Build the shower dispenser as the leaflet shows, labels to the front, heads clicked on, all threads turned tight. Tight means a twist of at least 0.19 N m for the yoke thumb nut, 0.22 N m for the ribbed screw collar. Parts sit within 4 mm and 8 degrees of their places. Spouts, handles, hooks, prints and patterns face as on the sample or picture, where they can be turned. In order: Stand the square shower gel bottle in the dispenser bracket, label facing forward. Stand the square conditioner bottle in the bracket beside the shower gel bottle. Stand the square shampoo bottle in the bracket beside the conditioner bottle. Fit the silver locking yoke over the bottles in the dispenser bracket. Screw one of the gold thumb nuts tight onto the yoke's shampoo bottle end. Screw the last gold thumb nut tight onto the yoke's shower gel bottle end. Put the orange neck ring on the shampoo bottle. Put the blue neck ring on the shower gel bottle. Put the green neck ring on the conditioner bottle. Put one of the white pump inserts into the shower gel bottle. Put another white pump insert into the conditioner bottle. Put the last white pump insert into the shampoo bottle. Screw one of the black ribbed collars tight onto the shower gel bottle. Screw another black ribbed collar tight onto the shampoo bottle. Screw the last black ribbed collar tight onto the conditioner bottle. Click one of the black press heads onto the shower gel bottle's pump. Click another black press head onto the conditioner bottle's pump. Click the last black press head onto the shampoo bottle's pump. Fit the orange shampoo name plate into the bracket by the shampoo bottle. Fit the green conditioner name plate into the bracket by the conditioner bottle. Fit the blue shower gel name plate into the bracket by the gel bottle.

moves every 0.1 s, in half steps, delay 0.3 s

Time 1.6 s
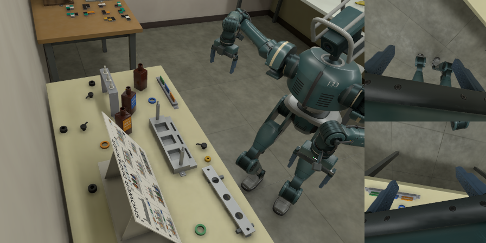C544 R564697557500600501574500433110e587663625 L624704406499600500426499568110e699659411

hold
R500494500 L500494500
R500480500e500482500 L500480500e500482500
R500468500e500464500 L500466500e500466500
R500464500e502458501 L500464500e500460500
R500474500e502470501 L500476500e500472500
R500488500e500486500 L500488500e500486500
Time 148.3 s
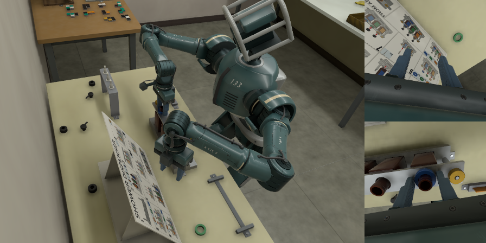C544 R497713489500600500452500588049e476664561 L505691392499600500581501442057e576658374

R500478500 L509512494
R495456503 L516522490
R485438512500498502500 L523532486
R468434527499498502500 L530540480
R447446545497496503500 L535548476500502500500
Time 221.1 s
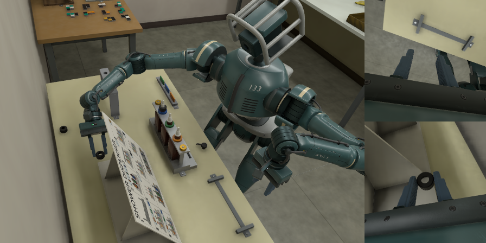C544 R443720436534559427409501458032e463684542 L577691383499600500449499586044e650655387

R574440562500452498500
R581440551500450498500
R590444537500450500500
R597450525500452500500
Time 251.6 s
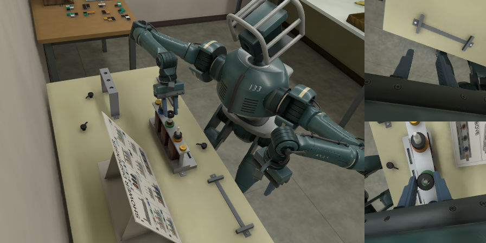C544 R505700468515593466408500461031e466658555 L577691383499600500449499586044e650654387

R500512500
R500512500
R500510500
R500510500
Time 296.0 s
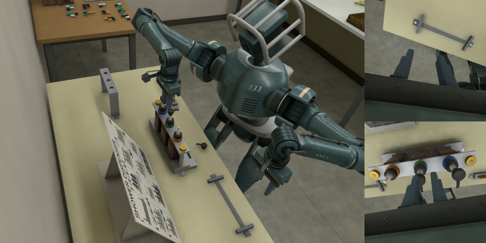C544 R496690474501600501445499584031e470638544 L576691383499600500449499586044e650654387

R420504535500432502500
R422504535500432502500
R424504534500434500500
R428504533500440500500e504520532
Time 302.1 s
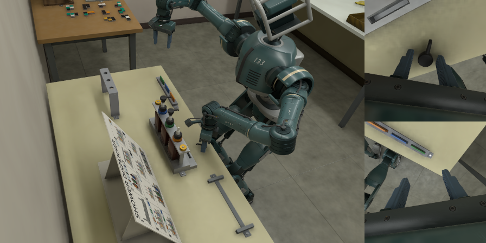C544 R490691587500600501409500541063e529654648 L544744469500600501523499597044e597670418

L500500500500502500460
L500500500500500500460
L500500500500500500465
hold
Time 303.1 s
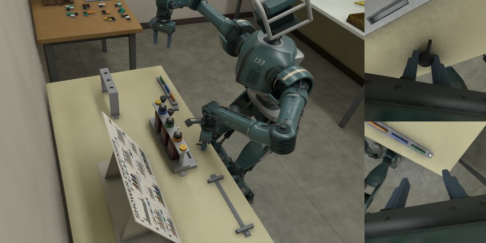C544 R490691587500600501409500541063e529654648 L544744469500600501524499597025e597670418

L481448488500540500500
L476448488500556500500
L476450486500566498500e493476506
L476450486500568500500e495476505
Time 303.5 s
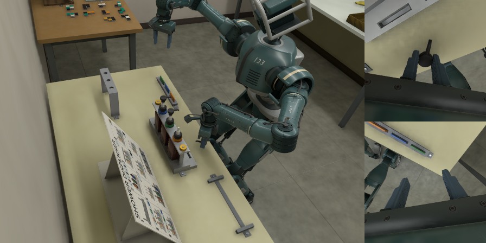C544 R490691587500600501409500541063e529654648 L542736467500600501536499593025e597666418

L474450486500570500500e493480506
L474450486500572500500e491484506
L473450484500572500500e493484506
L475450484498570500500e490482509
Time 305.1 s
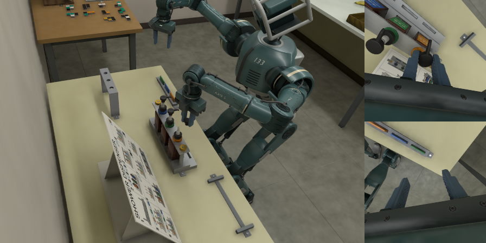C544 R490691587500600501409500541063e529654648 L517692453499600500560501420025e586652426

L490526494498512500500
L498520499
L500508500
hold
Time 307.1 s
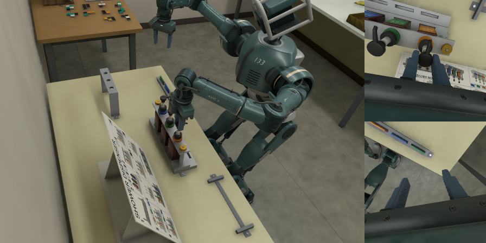C544 R490691587500600500409500541063e529654648 L511697451497600500539501408025e583656428

L501516498500500498500
L500510500
L500508500500500500500
hold
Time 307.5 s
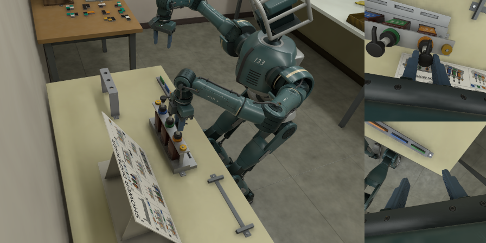C544 R490691587500600501409500541063e529654648 L511697451498600500539501408025e583656428

hold
L500500500
hold
hold
hold
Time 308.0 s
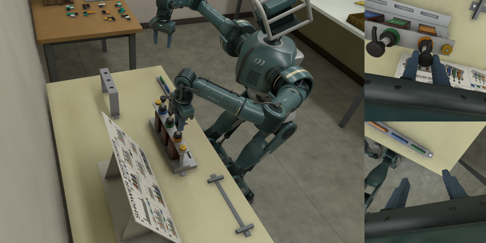C544 R490691587500600501409500541063e529654648 L511697451497600500539501408025e583656427

L500500500500500500511
hold
hold
hold
L500498500
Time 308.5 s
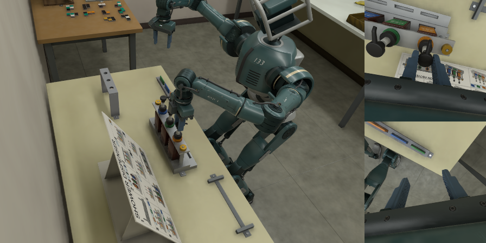C544 R490691587500600501409500541063e529654648 L511697451497600500539501408036e583656427

L500488500
L500476500501500498500
L502472500
L500476502
hold
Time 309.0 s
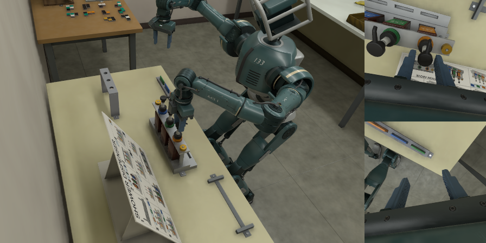C544 R490691587500600501409500541063e529654648 L511696451498600500539501408036e583655428

hold
hold
hold
hold
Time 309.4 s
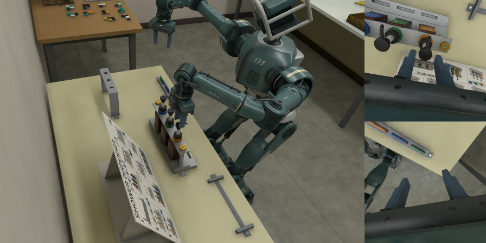C544 R490691587500600501409500541063e529654648 L512692451499600500539501408036e582654429

hold
L500502500
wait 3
L500500500500500500464
hold
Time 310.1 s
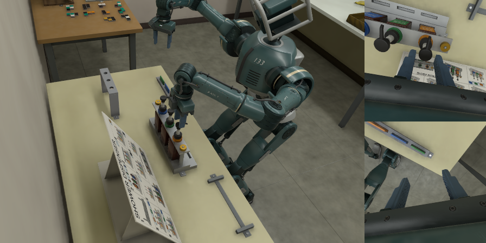C544 R490691587500600501409500541063e529654648 L512692451499600500539501408036e582654429

hold
hold
hold
hold
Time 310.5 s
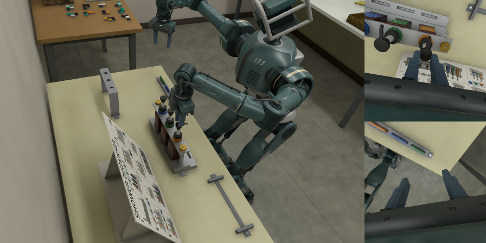C544 R490691587500600501409500541063e529654648 L512692451499600500539501408007e582654429

L500502500
L500506500
L502512500500500498500
L501516498
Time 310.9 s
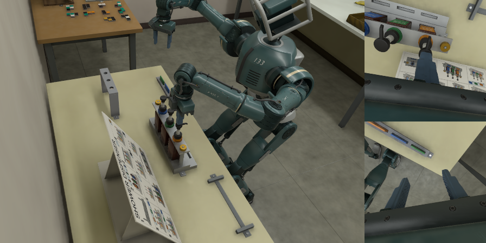C544 R490691587500600501409500541063e529654648 L512692451499600500539501408000e582654429

L500518498500500498500
L501524496
L501532496501500496500
L500540494
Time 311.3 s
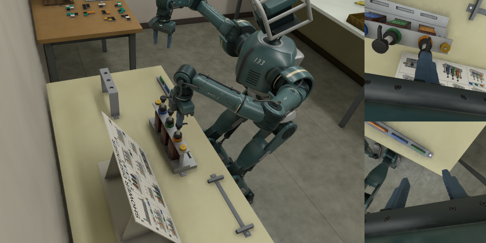C544 R490691587500600501409500541063e529654648 L512693451499600500539500408000e582655428

L500542494
L500544494499500494500
L500548494
hold
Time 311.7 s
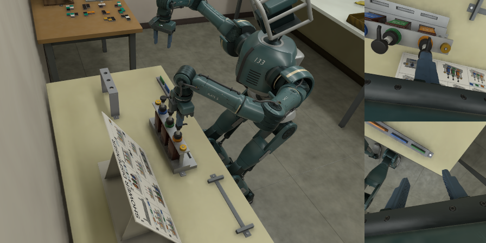C544 R491691587500600500409500541063e529654648 L512694451499600500539501408000e582656428

L500544494
L501532496501500496500
L501522498
L500512498500500498500
L500504500500500500500
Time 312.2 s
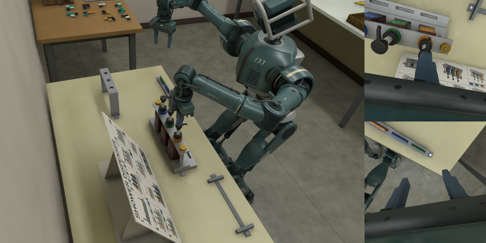C544 R491691587500600500409500541063e529654648 L512694451499600500539500408000e582656428

hold
hold
hold
hold
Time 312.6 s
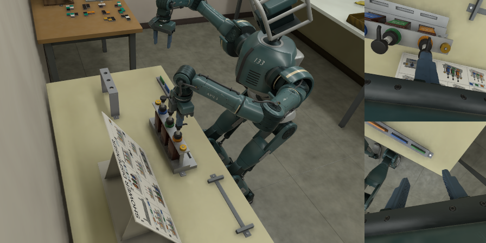C544 R490691587500600501409500541063e529654648 L512694451499600500539501408000e582656428

L506488507500498500540e502486501
L512476515500496500540
L527482534499486502540
L540500552499474502540
L542514559499456504540
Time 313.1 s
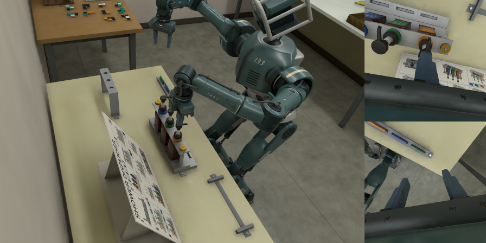C544 R490691587500600501409500541063e529654648 L512692452499600500540501408005e583654428

L537520563500442506535
L527524565500434506500e502492501
L520526569502430508500e494488508
L512526571502430508500e483492515
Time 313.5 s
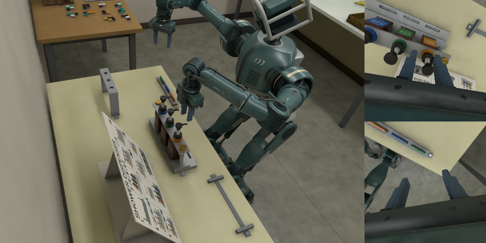C544 R490691587500600501409500541063e529654648 L521693465496600499565502424045e586654426

L504528571502428510500e474494521
L498528573504428509500e468492527
L496528573505428511500
L491528570505428511500
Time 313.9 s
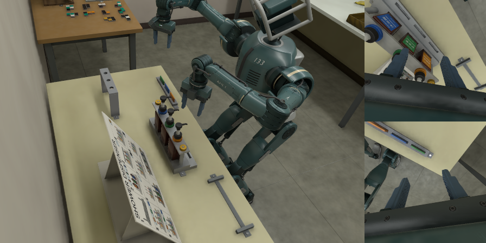C544 R490691587500600501409500541063e529654648 L524698478492600497592507461062e583651429

L489528571507428511500
L487526571509428512500
L485524572509430512500e461490549
L484520572509430512500
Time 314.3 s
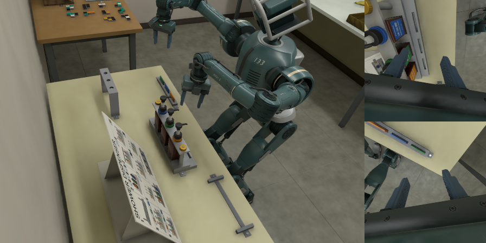C544 R490691587500600501409500541063e529654648 L523704494486599495598514513062e574650437

L481518571510430514500
L481516571512430513500
L479514571514430515500
L475510572514430515500e468494570
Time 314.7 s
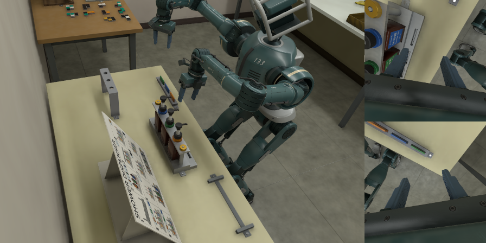C544 R490691587500600501409500541063e529654648 L520709510481598493577519561062e565649449

L473508573514432515500
L471508572514432515500
L470510570517432516500
L471520565517434516500
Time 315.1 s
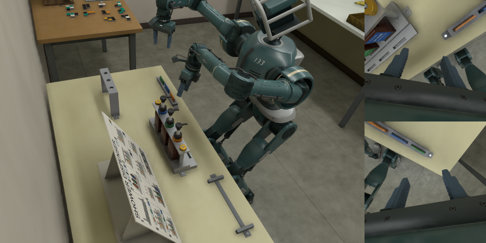C544 R490691587500600501409500541063e529654648 L515712527475596490528517595062e558648464

L472534561516440514500
L479550547514452513500e487524553
L486558533511466510500e490526540
L492552517505482505500
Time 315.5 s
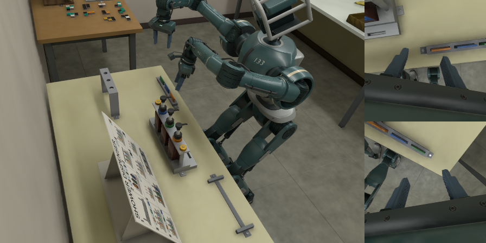C544 R490691587500600501409500541063e529654648 L509715540471595488484507598062e554651479

L498540507503492503500
L499522502
L500508502502500500500
hold
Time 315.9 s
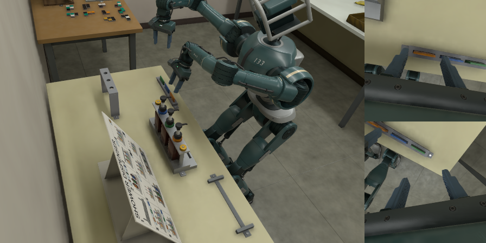C544 R490691587500600501409500541063e529654648 L506727546468594487462500593062e552657486

hold
hold
hold
L500498498
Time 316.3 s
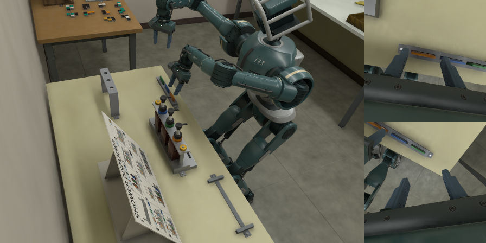C544 R490691587500600501409500541063e529654648 L506729546468594488462499592062e552657486

hold
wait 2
L502514501
L502528501
L500540502
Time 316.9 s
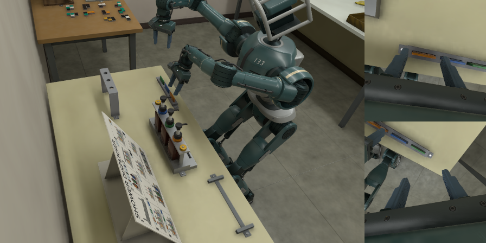C544 R490691587500600501409500541063e529654648 L506729546468594488462499592062e552657485

L500544500
L500538500
L500526500
L500512500
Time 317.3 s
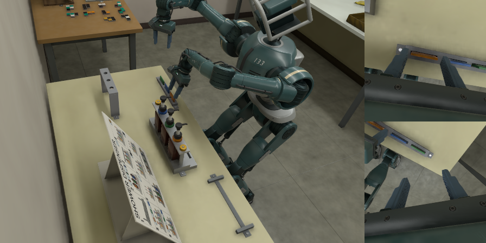C544 R490691587500600501409500541063e529654648 L507736546468594488462499592062e551662486

hold
hold
L500500500500500500487
hold
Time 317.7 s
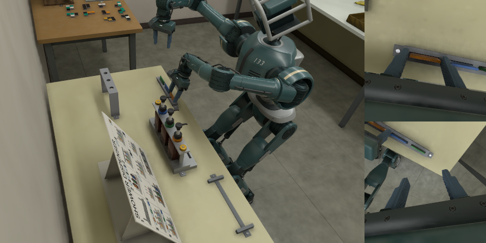C544 R490691587500600501409500541063e529654648 L507739546468594488462499592062e550664486

hold
hold
hold
hold
L500478500e502480501
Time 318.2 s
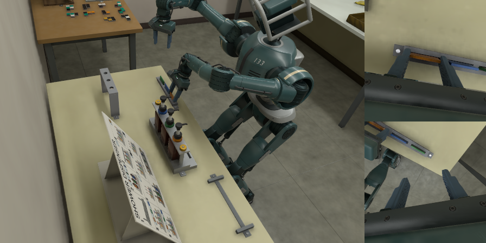C544 R490691587500600501409500541063e529654648 L507740546468594488462499592055e550664486

L502456493
L506446467
L511450437
L514466410
L519486396e527476404
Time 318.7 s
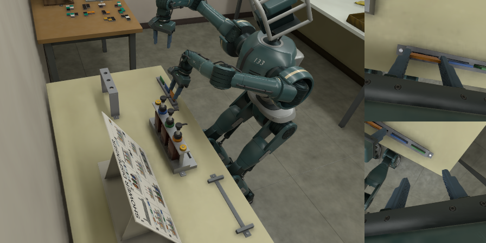C544 R490691587500600501409500541063e529654648 L507732544468594488462499593055e552658483

L520500392e533482405
L520500392e538488408
L521500389e546492407
L523502391e552494412
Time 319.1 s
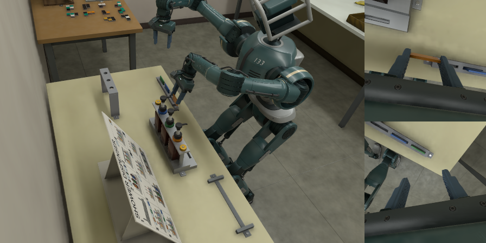C544 R490691587500600501409500541063e529654648 L511728522468594488462499593055e557653463

L524502393e559496415
L524500393e564500419
L525502390e571502424
L525502390e577504429
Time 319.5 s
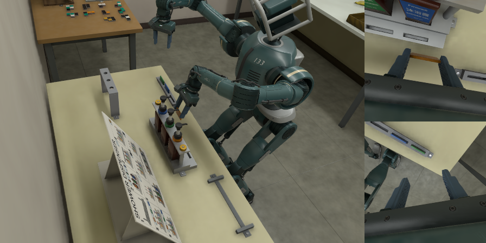C544 R490691587500600501409500541063e529654648 L516728496468594488462499593055e569651443

L524504393e577508437
L524506393e577510445
L521510404
L518516419
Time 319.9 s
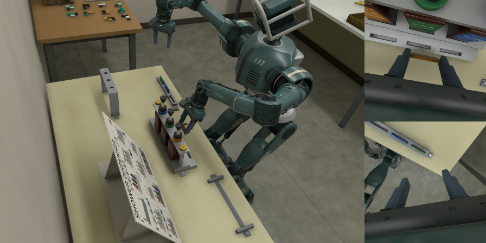C544 R490691587500600501409500541063e529654648 L521728475468594488462499593055e585653427

L513526445
L505528472
L501518489
hold
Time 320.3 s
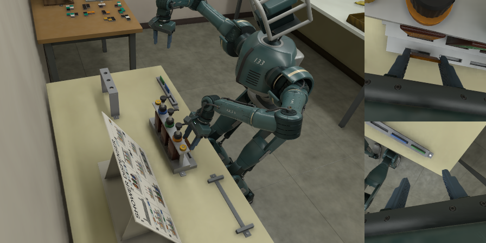C544 R490691587500600501409500541063e529654648 L525732458468594488462499593055e598656419

hold
hold
hold
L499504502
L499508502
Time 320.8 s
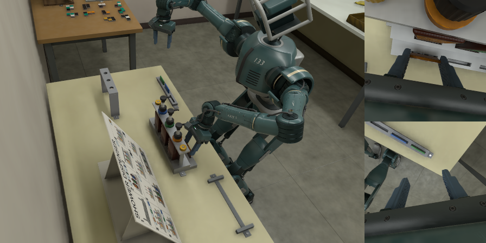C544 R490691587500600501409500541063e529654648 L525734456468594488462499592055e598658419

L500510500
L500510500
L500508500
L500510500
L500510500
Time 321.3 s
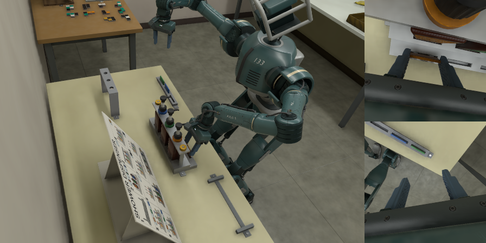C544 R490691587500600501409500541063e529654648 L525736457468594488462499592055e598658419

L500510500
L500510500
L500510500
hold
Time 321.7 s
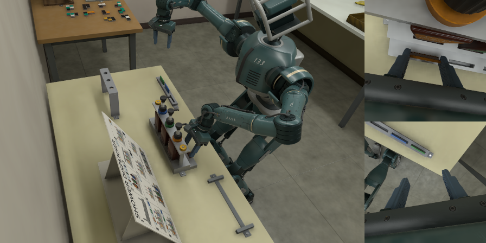C544 R490691587500600501409500541063e529654648 L525738457468594488462499592055e597660419

hold
L500500500
hold
hold
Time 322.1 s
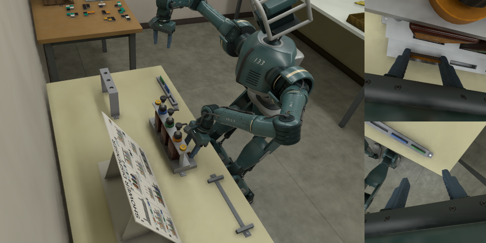C544 R490691587500600501409500541063e529654648 L525739457468594488462499592055e597660419

hold
L500500500500500500510
L500500500500500500508
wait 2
R500504498500496500500 L500494500
R503516495500490502500 L500482500
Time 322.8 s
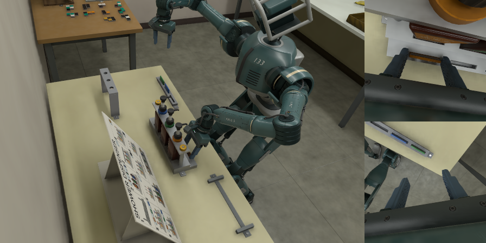C544 R490691587500600501409500541063e529654648 L525739457468594488462499592063e597660419

R504528493499478504500 L501468496500498500500
R502532493497460505500 L507456486502494500500
R502530493498444507500 L514446474505488497500
R504532493499434511500 L519438460511478493500
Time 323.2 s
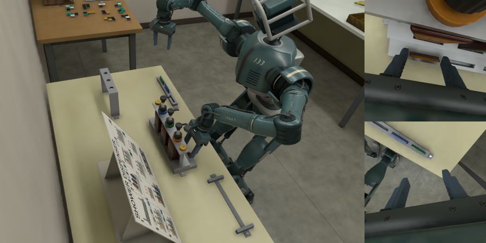C544 R491694586499600500406499533063e530656648 L525736456468594488461499592063e598659419

R504532493501432512500 L524436450514470490500
R502532493501430512500 L526438448515466488500e542480493
R502530493503430512500 L526440448515466488500
R500532494503430512500e508510508 L525438446513464486500
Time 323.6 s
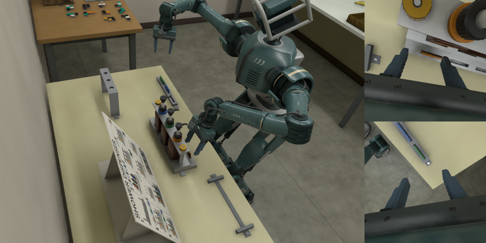C544 R491701584493600497401492488063e531660651 L529723448474596490448495585063e607655416

R502532491505432511500e509506510 L528440447513464486500
R502532493505432513500 L528440447511464487500
R503532495508432514500 L528442447509464485500
R500530494508432514500 L524444448509466485500
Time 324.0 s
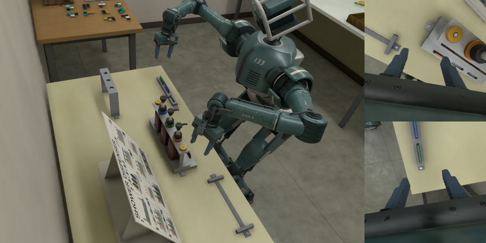C544 R492708583486599494421486440063e533662653 L534710437485599495427493568063e614652415

R500532494510432514500 L521448453507470488500
R502532493512432515500 L519454460504478491500
R503532495512434515500 L517464469502486493500
R501532496513434517500 L510474475501492496500
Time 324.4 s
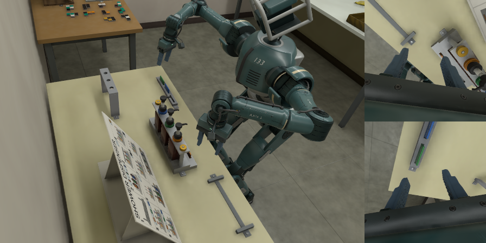C544 R492715581480597491463484409063e534665655 L540697425496600499412497546063e616650416

R501532496513434517500 L506484484
R501530496514440515500 L504494493
R501530496514450513500 L501498498
R500530498509466510500
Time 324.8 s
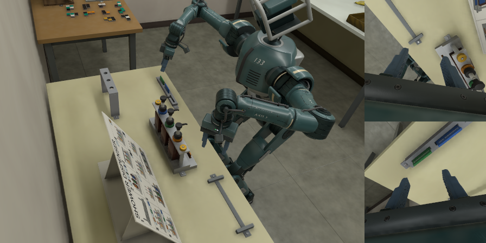C544 R493722580473595488513491401063e536668657 L542691420499600500408499540063e617648416

R500524500503482505500
R502512500
hold
R500500500
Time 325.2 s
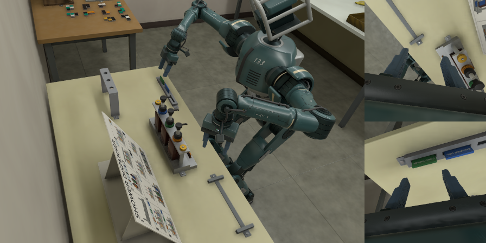C544 R493728580469594486539499408063e537670657 L542691420500600500408500540063e617648416

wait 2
R498514499
R497530497502500500500e489496490
R500540498e490496492
R500542498
